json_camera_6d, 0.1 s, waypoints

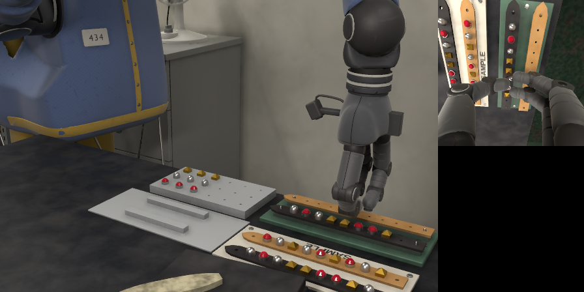R 204 92 798, 0 94 33, 53 -28 80, 1, tips 0 -14 159, 15 12 161, -15 8 159. Base. Camera 396, 0 -95 -32
{"arm": {"position": [0.204, 0.092, 0.798], "rotation": [-0.845, -0.179, 0.504, 0.535, -0.279, 0.798], "gripper": 0.001, "thumb": [0.000, -0.014, 0.159], "index": [0.015, 0.012, 0.161], "middle": [-0.015, 0.008, 0.159]}, "base": [0.000, 0.000, 0.000]}

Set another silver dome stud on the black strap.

{"arm": {"position": [0.225, 0.097, 0.784], "rotation": [-0.835, -0.177, 0.521, 0.550, -0.271, 0.790], "gripper": 0.000, "thumb": [0.000, -0.011, 0.158], "index": [0.015, 0.008, 0.159], "middle": [-0.015, 0.008, 0.160]}, "base": [0.000, 0.000, 0.000]}
